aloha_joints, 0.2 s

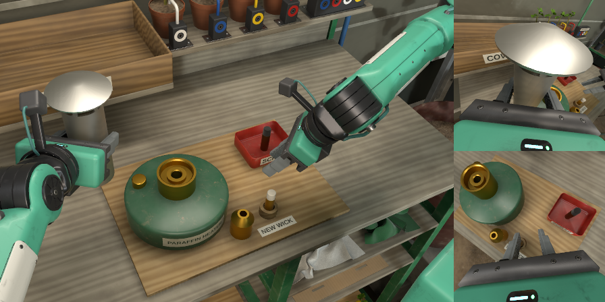R joints 94 36 -93 132 -118 77 -107, 484 -49 114, 45 23 -86, 45 -89 0, 37. L joints 108 71 -103 115 112 -27 -16, 618 241 254, 57 -70 -43, -77 -64 0, 57. Torso joints 553. Camera 125 451 763, 48 -50 -72, -67 -74 6
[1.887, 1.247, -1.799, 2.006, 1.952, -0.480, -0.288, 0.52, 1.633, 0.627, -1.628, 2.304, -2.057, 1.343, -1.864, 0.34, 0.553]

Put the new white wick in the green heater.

[1.888, 1.247, -1.799, 2.007, 1.951, -0.479, -0.286, 0.43, 1.608, 0.570, -1.638, 2.339, -2.088, 1.349, -1.830, 0.34, 0.553]
